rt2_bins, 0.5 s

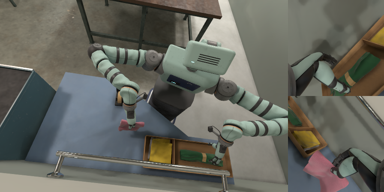R 494 -186 188, 0 1 -100, 91 42 1, 1, tips 11 34 103, 18 48 104, 4 48 105. L 461 274 142, 0 0 -100, -96 -27 0, 74, tips 13 4 104, 18 -82 106, 4 -83 105. Base. Camera 658 -135 875, -44 -7 -90, -37 92 11

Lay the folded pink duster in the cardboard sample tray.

0 128 132 128 127 128 113 255 128 128 128 128 128 128 128 128 128 128 128 128 128 128 128 20 128 128 128 128 128 128 128 128 128 128 128 128
